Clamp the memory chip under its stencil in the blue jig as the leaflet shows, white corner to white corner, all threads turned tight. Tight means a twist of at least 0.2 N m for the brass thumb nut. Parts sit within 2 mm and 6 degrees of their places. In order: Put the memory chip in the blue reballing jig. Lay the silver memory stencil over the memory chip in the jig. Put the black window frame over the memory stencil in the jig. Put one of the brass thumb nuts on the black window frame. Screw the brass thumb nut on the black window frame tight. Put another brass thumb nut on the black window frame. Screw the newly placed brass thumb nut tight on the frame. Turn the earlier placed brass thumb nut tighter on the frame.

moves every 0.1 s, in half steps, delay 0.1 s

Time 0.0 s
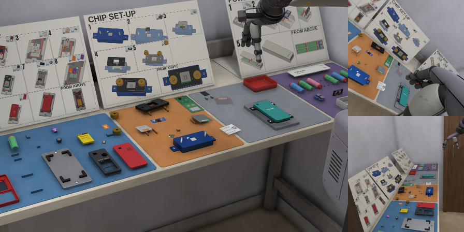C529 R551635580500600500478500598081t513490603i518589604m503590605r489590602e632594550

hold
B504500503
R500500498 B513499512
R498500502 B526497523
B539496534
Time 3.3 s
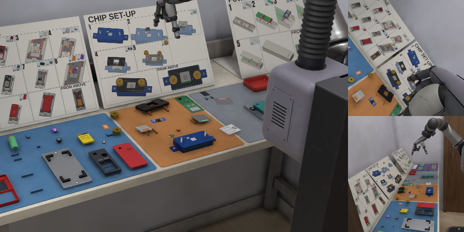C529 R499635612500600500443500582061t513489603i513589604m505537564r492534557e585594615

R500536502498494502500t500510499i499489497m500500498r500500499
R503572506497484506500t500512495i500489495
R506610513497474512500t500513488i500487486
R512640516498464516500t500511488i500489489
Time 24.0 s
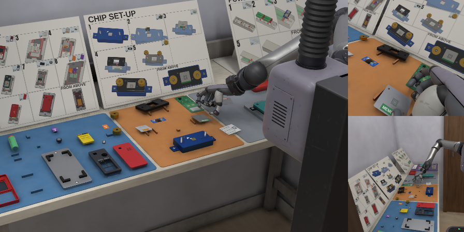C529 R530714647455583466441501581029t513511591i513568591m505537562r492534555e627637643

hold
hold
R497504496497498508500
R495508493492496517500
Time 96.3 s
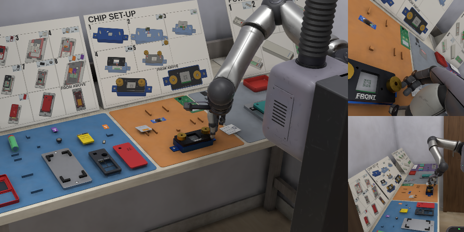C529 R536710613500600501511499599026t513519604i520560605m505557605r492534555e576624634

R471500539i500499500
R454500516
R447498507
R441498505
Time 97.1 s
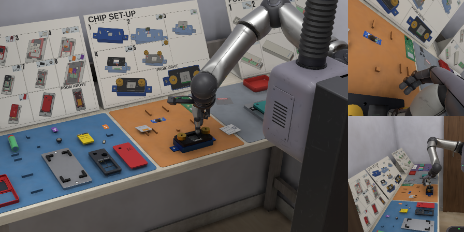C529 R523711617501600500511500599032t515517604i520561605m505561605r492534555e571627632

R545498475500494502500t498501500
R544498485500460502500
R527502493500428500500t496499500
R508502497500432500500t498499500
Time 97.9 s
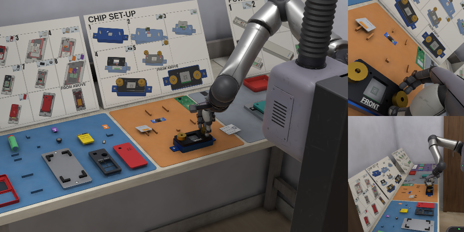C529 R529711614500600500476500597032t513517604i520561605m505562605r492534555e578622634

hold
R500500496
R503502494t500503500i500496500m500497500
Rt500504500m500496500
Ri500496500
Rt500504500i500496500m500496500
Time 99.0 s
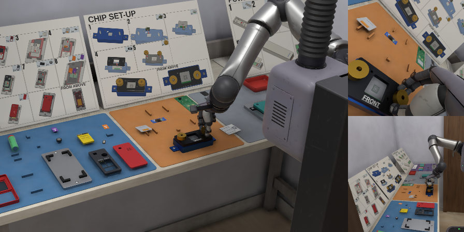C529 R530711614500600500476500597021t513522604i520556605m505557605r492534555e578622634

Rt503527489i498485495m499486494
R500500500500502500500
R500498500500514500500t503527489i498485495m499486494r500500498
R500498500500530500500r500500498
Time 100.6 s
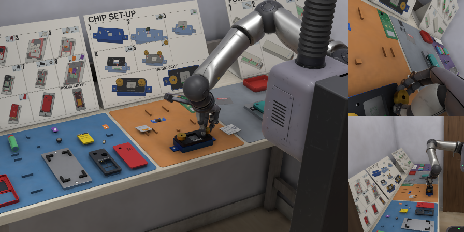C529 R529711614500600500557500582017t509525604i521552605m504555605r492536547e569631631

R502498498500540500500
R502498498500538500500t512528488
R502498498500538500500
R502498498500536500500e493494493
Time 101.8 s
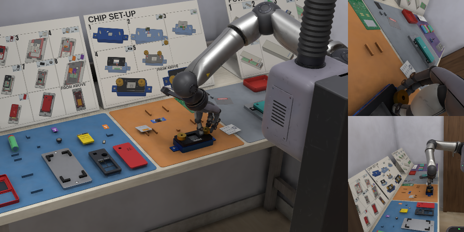C529 R529711614500600500575500566018t510523604i521553605m504555605r492536547e568631630

Rt498499499i500502500m500503500
Rt499498499i500503500m500504500
Rt500497499i500504500m500505500
Rt502495500i499508500m500505500r500499504
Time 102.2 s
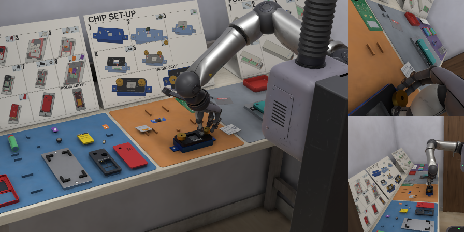C529 R530711614500600500574500567025t509520604i521556605m504559605r492536547e568630630

Rt503496501i499506500
Rt503498501m501502500r500499504
Rr500499504
R500498498500502500500r500499504
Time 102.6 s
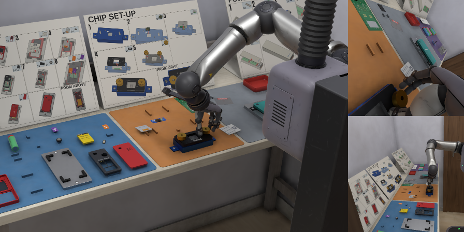C529 R530711614500600500574500567033t512516604i520562605m505562605r492534552e568630631

R500498498500512500500
R500498498500520500500t501500500r500500502
R500500500500520500500
hold
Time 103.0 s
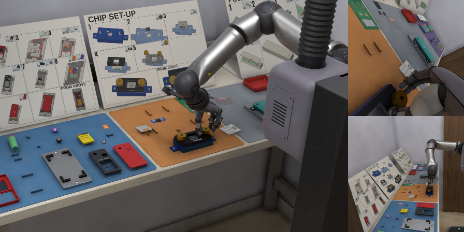C529 R530711614499600500579500561033t512516605i520562605m505562605r492534555e568631631

hold
R500498498
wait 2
R496484498500492500500t500504500i500499500m500499500
R489470495500482500500t501514497i499493499m500494498r500500499
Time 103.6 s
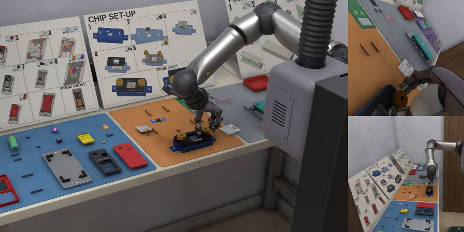C529 R530711614500600500581500559033t513516605i520562605m505562605r492534555e568631631

R466466484502460500500t500505499i500498500m500498500r499500500
R439474472502440498500t501515496i499492498m500492498r500500498
R414488463502424498500t499494501i500502500m500501501r500500501
R402496460500416498500
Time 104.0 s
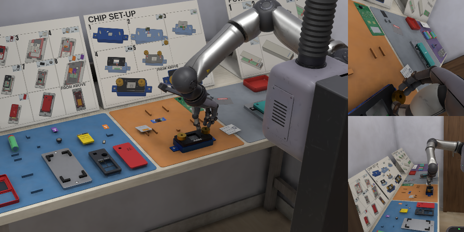C529 R524706612500600500564500576016t513528602i519556604m505557604r491534554e563628626

R406504460500418500500i501504501
R420510466500426500500
R443520475500444500500
R466526482500460500500
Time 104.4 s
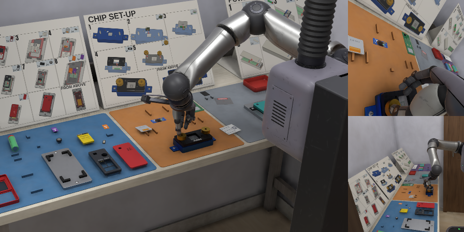C529 R509707606501600501525499597027t512520604i520559605m505559605r492534556e557628620

R483522476
R494512467500490502500
R514504469
R533500478
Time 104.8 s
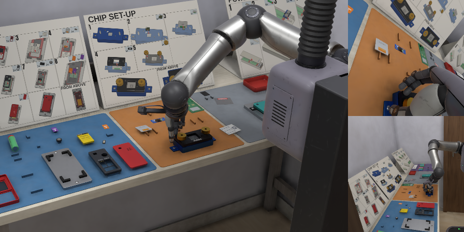C529 R505710602501600500512499599027t512519604i520559605m505559605r492534556e555630617

R548498488
R560500491
R570500491m497495499
R568500488t501497500i500502500m496491498
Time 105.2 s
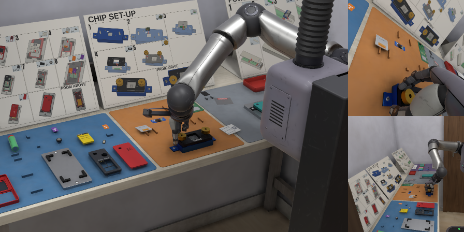C529 R511710601499600501511499599034t512519604i521562605m509570607r492534556e557628620

R550500502m497490498
R524500519i496491499m499498499
R484502528m500501500
R457502525500494498500i500499500
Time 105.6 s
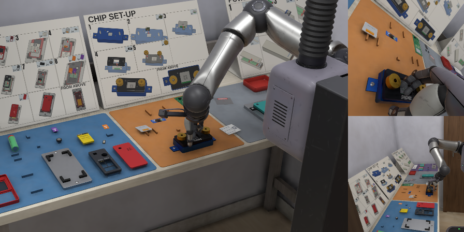C529 R518710602500600501511499599031t513517604i519561605m505560605r492534556e560627623

R454502512500460500500i501501500
R471500502500428500500m500501500
R490500499500430500500
R500498498
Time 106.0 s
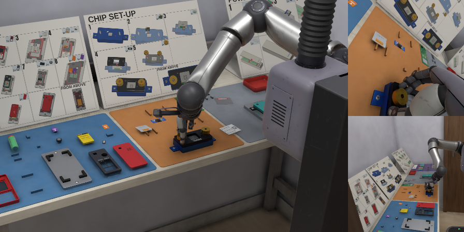C529 R512711604500600501487500599033t513516604i520562605m505561605r492534556e562625623

hold
hold
hold
hold
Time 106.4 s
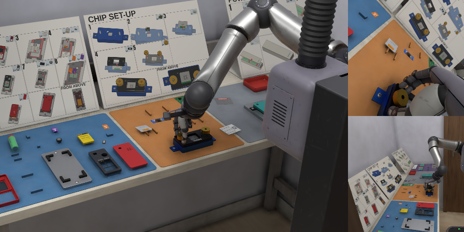C529 R512711604500600501475500597033t513516604i520562605m505562605r492534556e563624624

hold
R500500500t500503500i500497500m500497500
R500500500t500504500i500496500m500496500
Ri500496500m500496500
Rt500504500i500496500m500496500
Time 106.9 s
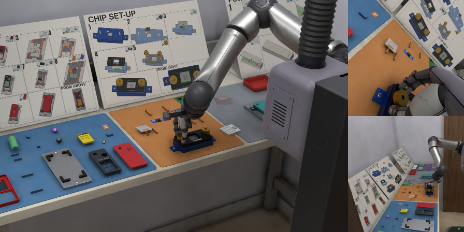C529 R512711604500600500475500597026t513519604i520558605m505558605r492534556e563624624

Ri500496500m500496500
Rt500503500i500496500m500496500
Rt500501500i500496500m500496500
Ri499500500m501500500
Rt500511497i499496499m500495498r500500499
Rt502522493i498491497m500491496r500500497
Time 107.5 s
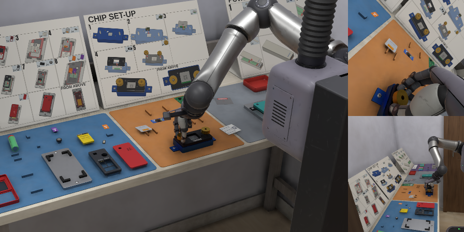C529 R512711604500600500476500597021t513521604i520555605m506555605r492534556e563624624

R500500498500502502500t503528489i498486495m499487494
R500498500500514502500m499487494
R500498500500530500500t503527489i498486495m499485494r500500498
R500498500500544500500r500500498
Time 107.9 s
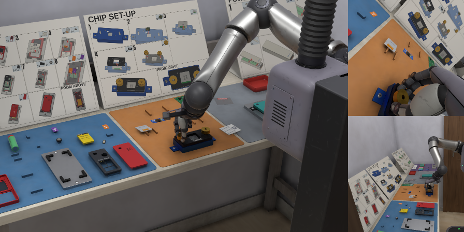C529 R512711604500600500485500599018t511524604i520554605m505554605r492534552e562625623

R500498500500550500500m500486494r500500498
R502498500500550500500r500500498
R502498500500550500500
R502498498500552500500t507527489r500500498
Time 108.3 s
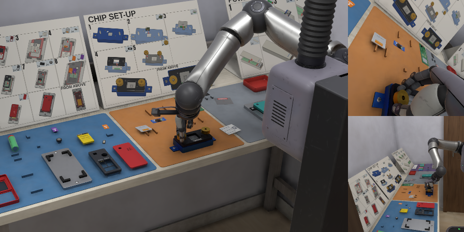C529 R512711604500600500510500600018t510524604i520553605m505554605r492534550e559628621

R502498498500552500500
R502500498500552500500
R502500498500550500500t508528489r500501498
R502498498500550500500
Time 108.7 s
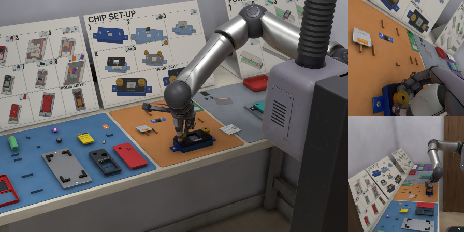C529 R512711604500600500539500592018t510524604i520553605m505555605r492534549e556631620

R502498498500550500500
R502498498500546500500t509528488m499485493r500501499
R502498498500542500500
R502498498500540500500
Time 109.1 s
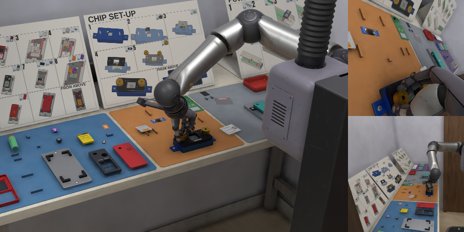C529 R512711604500600500561500579018t510524604i520553605m505555605r492536547e555634619

R502498498500538500500t510528488
R502498498500538500500
R502498498500534500500
R502498498500526500500
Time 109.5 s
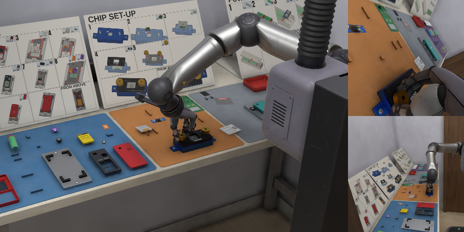C529 R512711604500600500577500564018t510523604i520553605m505555605r492536547e554636618

hold
hold
hold
R505498495500488500500t505525490i498490497m499486494
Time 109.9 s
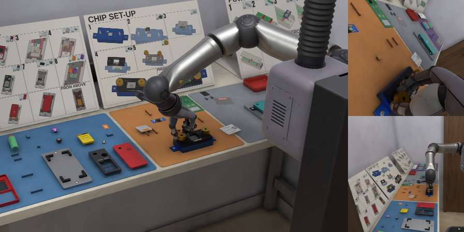C529 R512711605500600500581500559017t515524604i520552604m505555605r492536547e554636618

R507498495500478500500t503518494i499493498m499490496
Rt501506499i499498500m500497499
R507498495500488500500t499499500i500501500m500501500
Rt499498500i500502500m500503500
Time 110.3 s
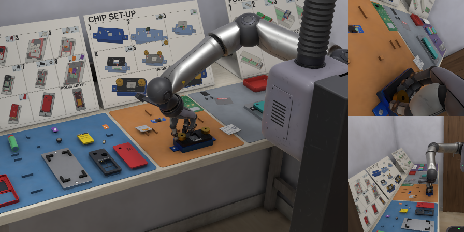C529 R512711604500600500574500567020t516522604i520554605m505555605r492536547e554635618

Rt499498499i500503499m500504500
Rt499497499i500503499m500505500
Rt497495500i499507500m500505500r500499504
Rt496495500r500498505
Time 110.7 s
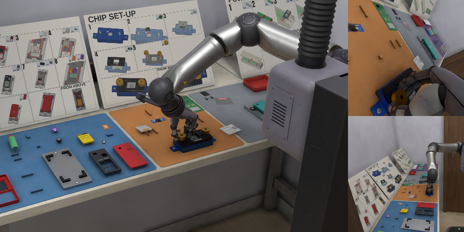C529 R513711604500600500574500567028t515519604i520557604m505560605r492536547e554635618

R500498500500502502500t497498501r500498507
R500498500500512500500
R500498500500520500500r500500504
R500500498500520500500
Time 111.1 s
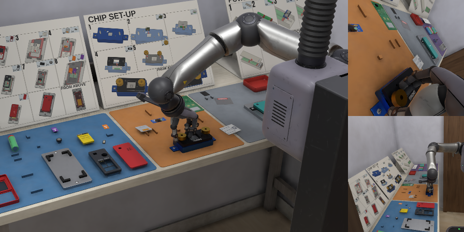C529 R513711604500600500577500563033t513516605i520562605m505562605r492534554e554636619

R500500498
hold
hold
R498498498500466500500
